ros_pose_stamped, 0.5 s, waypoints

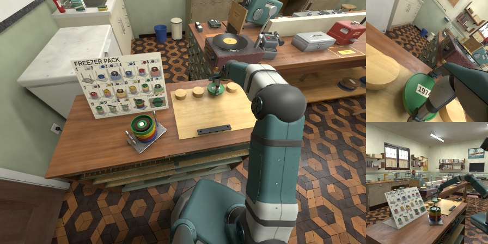R 663 346 865, 0 0 -100, 88 48 0, 96, tips 15 -15 122, 21 106 124, 4 104 125. Base. Head 30 56. Camera 1 208 1421, 49 28 -83, 49 -87 0
pose: {position: {x: 0.6630, y: 0.3456, z: 0.8647}, orientation: {x: -0.512, y: -0.859, z: 0.000, w: 0.001}}
gripper: {position: 0.0960}
thumb: {thumb_x: 0.0146, thumb_y: -0.0147, thumb_z: 0.1221}
index: {index_x: 0.0212, index_y: 0.1057, index_z: 0.1242}
middle: {middle_x: 0.0038, middle_y: 0.1042, middle_z: 0.1252}
base: {forward: 0.0000, left: 0.0000, turn_left: 0.000}
head: {pan: 0.518, tilt: 0.976}

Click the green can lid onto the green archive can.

pose: {position: {x: 0.6521, y: 0.3536, z: 0.9135}, orientation: {x: -0.504, y: -0.863, z: 0.000, w: 0.000}}
gripper: {position: 0.0890}
thumb: {thumb_x: 0.0157, thumb_y: 0.0042, thumb_z: 0.1267}
index: {index_x: 0.0210, index_y: 0.0937, index_z: 0.1272}
middle: {middle_x: 0.0038, middle_y: 0.0972, middle_z: 0.1262}
base: {forward: 0.0000, left: 0.0001, turn_left: 0.000}
